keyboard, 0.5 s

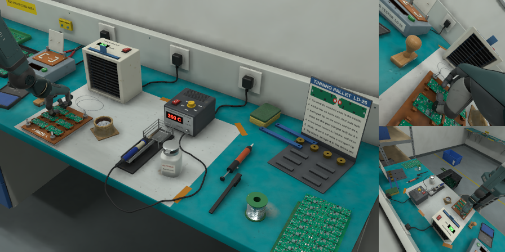R -425 899 1291, 4 100 3, 59 -5 81, 9, tips 17 30 106, 18 63 108, 7 44 66. Base. Camera 917, 0 60 80, 100 0 0

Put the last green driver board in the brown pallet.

> f4 s1 x1 middle 0 0 2
